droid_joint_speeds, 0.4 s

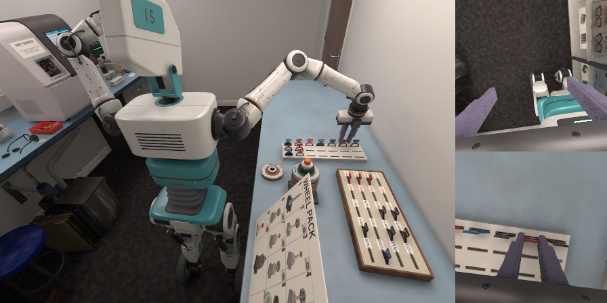R joints 123 34 114 73 59 63 83, 329 -699 60, 19 1 -98, 4 -100 0, 25. L joints 161 28 -118 84 149 -109 50, 335 163 433, 0 0 -100, 0 -100 0, 128. Torso joints 389. Base. Camera -566 -377 700, 75 22 -62, 20 -97 -11

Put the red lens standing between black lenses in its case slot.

[0.09, -0.06, -0.12, -0.01, -0.04, 0.12, 0.04, 1.00, 0.00, 0.00, 0.00, 0.00, 0.00, 0.00, 0.00, 0.00, 0.000, 0.000, 0.000, 0.000]
